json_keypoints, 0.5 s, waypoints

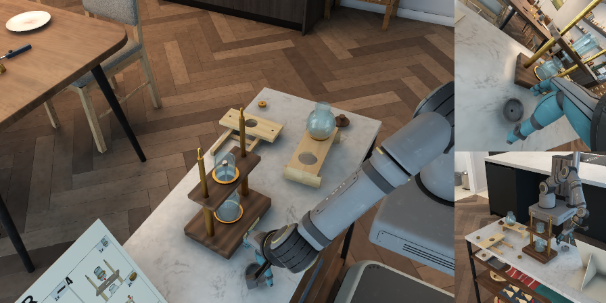R 352 364 57, 0 0 -100, 82 -57 0, 81, tips 13 -10 103, 17 89 104, 4 88 106. Base. Camera 118 792 843, 41 -60 -69, -85 -52 -5
{"arm": {"points": [351.6, 364.3, 176.9, 310.2, 392.8, 56.9, 393.2, 335.9, 56.9], "thumb": [12.5, -10.1, 103.1], "index": [17.1, 88.7, 104.0], "middle": [3.6, 87.8, 105.6]}, "base": [0.0, 0.0, 0.000]}

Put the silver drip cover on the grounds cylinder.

{"arm": {"points": [355.5, 366.5, 155.2, 318.5, 392.2, 35.2, 392.8, 341.4, 35.2], "thumb": [12.5, -1.1, 104.2], "index": [18.1, 79.7, 105.0], "middle": [3.7, 79.5, 104.9]}}
